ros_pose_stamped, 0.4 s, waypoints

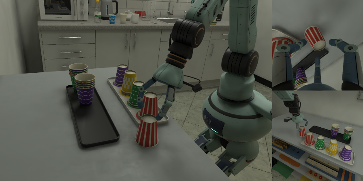R 461 166 957, 39 12 -91, 86 30 41, 71, tips 0 -43 147, 38 22 147, -38 22 147. Base. Camera 756 667 1306, -37 -82 -44, -92 38 7
pose: {position: {x: 0.4609, y: 0.1658, z: 0.9569}, orientation: {x: 0.568, y: 0.796, z: 0.167, w: 0.126}}
gripper: {position: 0.0707}
thumb: {thumb_x: 0.0000, thumb_y: -0.0429, thumb_z: 0.1468}
index: {index_x: 0.0377, index_y: 0.0221, index_z: 0.1466}
middle: {middle_x: -0.0376, middle_y: 0.0216, middle_z: 0.1466}
base: {forward: 0.0000, left: 0.0000, turn_left: 0.000}

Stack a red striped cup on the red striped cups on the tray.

pose: {position: {x: 0.4607, y: 0.1644, z: 0.9404}, orientation: {x: 0.568, y: 0.796, z: 0.168, w: 0.125}}
gripper: {position: 0.0696}
thumb: {thumb_x: 0.0000, thumb_y: -0.0406, thumb_z: 0.1468}
index: {index_x: 0.0359, index_y: 0.0207, index_z: 0.1466}
middle: {middle_x: -0.0357, middle_y: 0.0206, middle_z: 0.1466}
base: {forward: -0.0001, left: 0.0000, turn_left: 0.000}
